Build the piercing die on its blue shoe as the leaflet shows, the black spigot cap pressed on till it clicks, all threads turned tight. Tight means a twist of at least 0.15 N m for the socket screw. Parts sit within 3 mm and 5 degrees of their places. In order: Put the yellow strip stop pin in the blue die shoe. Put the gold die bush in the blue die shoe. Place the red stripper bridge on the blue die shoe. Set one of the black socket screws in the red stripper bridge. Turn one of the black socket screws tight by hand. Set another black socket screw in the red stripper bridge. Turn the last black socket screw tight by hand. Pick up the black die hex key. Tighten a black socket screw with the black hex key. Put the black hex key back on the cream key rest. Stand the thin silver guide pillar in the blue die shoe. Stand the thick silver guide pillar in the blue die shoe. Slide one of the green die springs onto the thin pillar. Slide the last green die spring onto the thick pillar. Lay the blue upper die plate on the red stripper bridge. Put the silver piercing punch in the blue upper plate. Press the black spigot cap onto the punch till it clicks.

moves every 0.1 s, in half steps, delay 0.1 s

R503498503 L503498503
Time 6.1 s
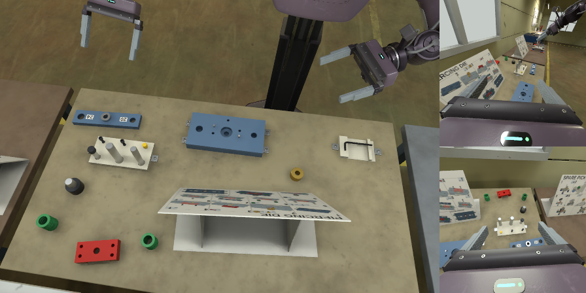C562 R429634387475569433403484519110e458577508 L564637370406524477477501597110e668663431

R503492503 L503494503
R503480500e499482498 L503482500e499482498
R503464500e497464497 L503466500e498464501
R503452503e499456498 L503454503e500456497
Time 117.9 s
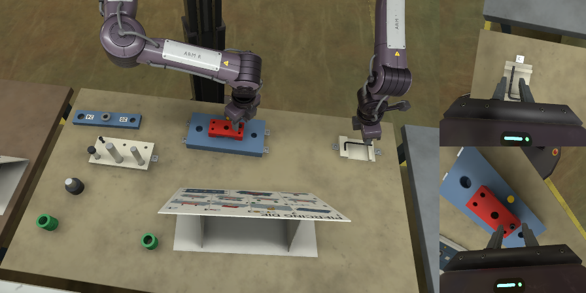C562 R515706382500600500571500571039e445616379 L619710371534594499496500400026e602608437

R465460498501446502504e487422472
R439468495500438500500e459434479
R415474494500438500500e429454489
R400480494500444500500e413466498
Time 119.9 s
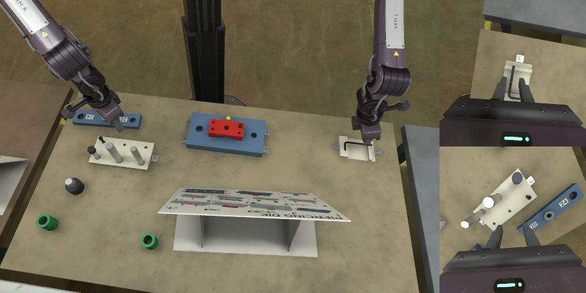C562 R414695372500600500422500563043e371586416 L618710371534594499496500400026e602608437

R421520495500438500500
R446526497498440501500
R470528498498446501500
R488518502500466500500
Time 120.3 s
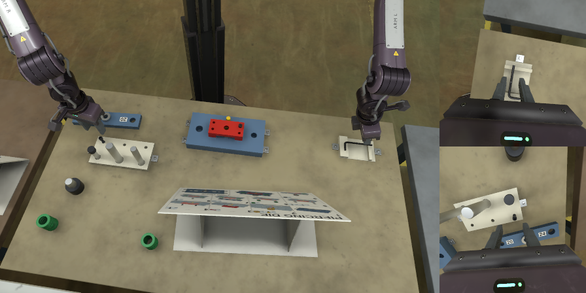C562 R399701371500600500403500522043e368586423 L618710371534594499496500400026e602608437

R500504503500488500500
R503498503
hold
hold
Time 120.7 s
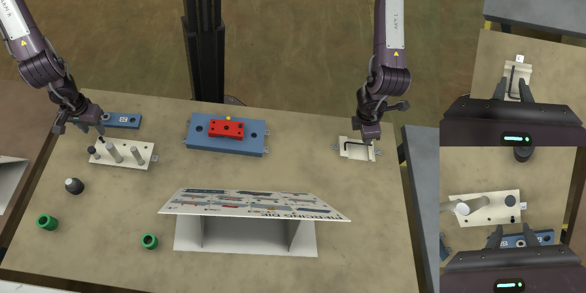C562 R398702371500600500401500512043e368586422 L618710371534594499496500400026e602608437

hold
hold
R504498502
hold
hold
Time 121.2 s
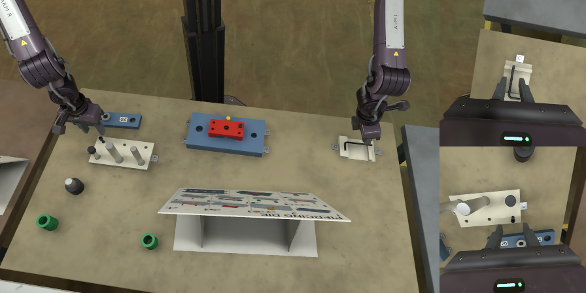C562 R398702371500600500401500513043e368586421 L618710371534594499496500400026e602608437

hold
R501514504
R500532503
R500538503
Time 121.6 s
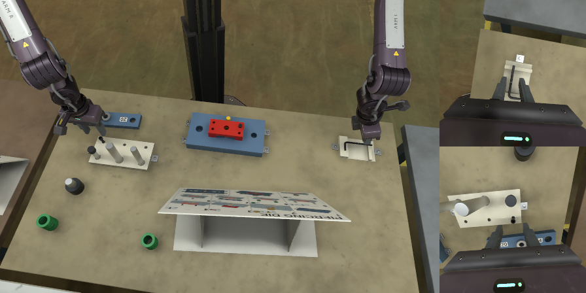C562 R398705371500600500401500513043e369586421 L618710371534594499496500400026e602608437

R500538503
R501536504
R501528504
R500514503
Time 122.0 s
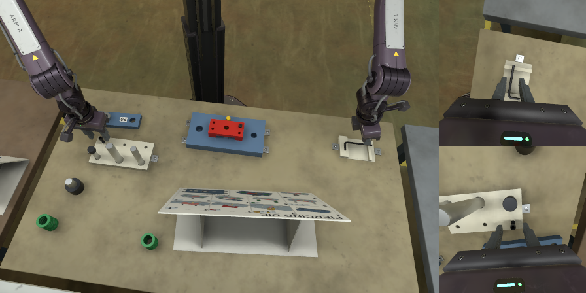C562 R398713371500600500401500513043e371588415 L618710371534594499496500400026e602608437

hold
hold
R501498502498500501460
R501498502498500501460
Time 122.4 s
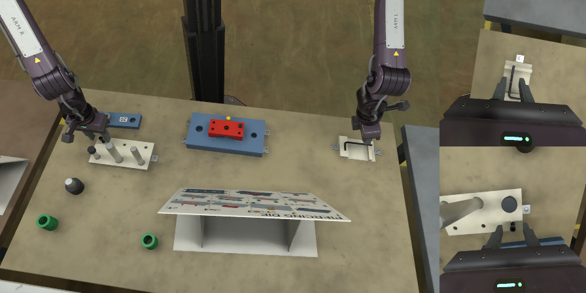C562 R398714371500600500401500513043e372589414 L618710371534594499496500400026e602608437

R503498503500500500460
hold
R500498503
R500498503500500500466
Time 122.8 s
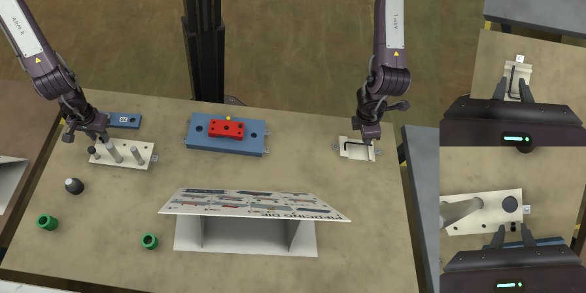C562 R398714371500600500401500513026e372589414 L618710371534594499496500400026e602608437

hold
hold
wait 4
R501482502
R501466502500498500500
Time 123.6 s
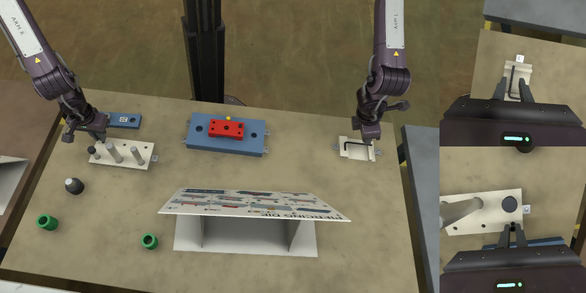C562 R398714371500600500401500513011e372589414 L618710371534594499496500400026e602608437

R501458504500492500500
R505458503500480500500
R521456504500450500500
R541454506500422500500
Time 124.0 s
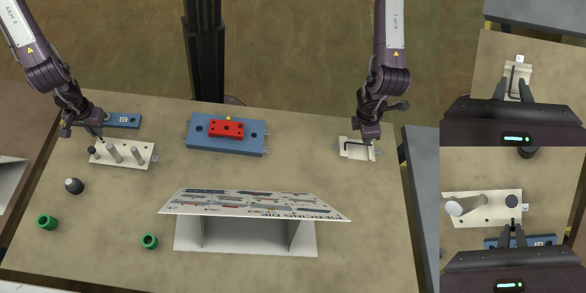C562 R399707371500600500400500505011e369587419 L618710371534594499496500400026e602608437

R567458510501412502500
R591466511501414502500
R601472510500424500500
R603476512500432500500
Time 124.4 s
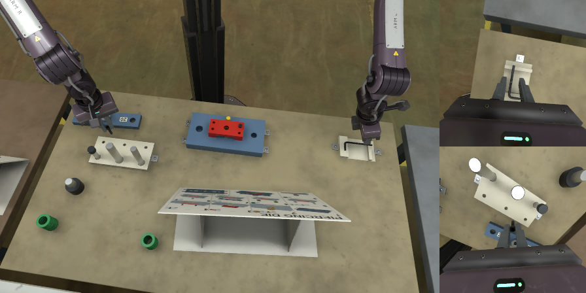C562 R412698372500600500416500445011e370586417 L618710371534594499496500400026e602608437

R604480513500438500500
R603484512500442500500e549504424
R604486513502446499500e558498419
R604486511502446499500
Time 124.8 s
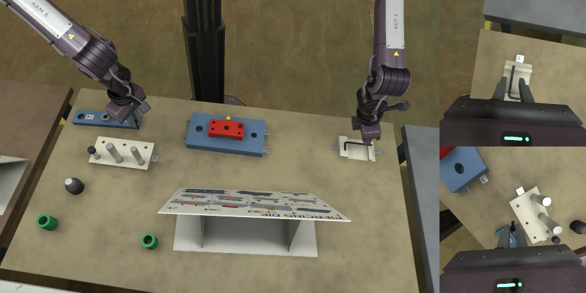C562 R435694374499600500452500412011e378588404 L618710371534594499496500400026e602608437

R604486513500446500500
R604488513500446500500
R604490513500442500500
R604492513499440498500
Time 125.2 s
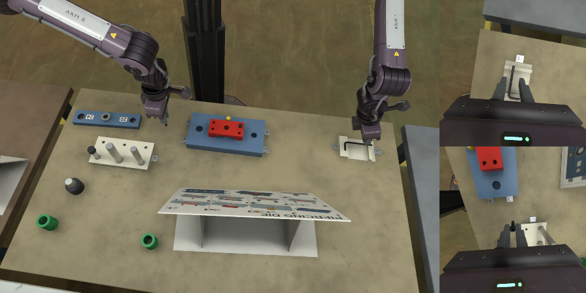C562 R458691376499600500493500400011e394588387 L619710371534594499496500400026e602608437

R605496512499434498500
R603502512500426500500e607496454
R589510510500416500500
R572520509500412500500
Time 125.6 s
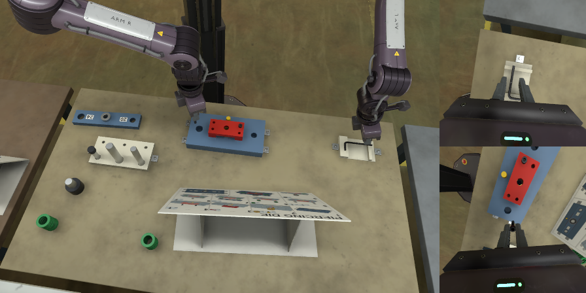C562 R482691379500600500543500410011e416589376 L619710371534594499496500400026e602608437

R545530507502422499500
R518534503502440499500
R501522502499468498500
R497506503499490498500
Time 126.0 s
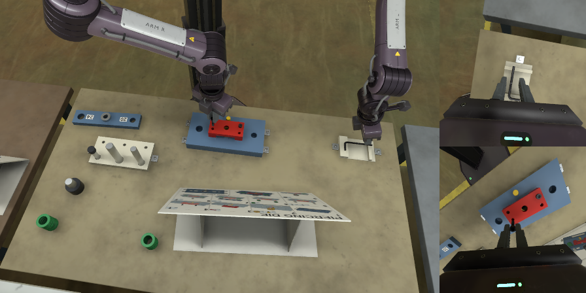C562 R493697380499600500586501448011e429590372 L619710371534594499496500400026e602608437

hold
hold
hold
hold
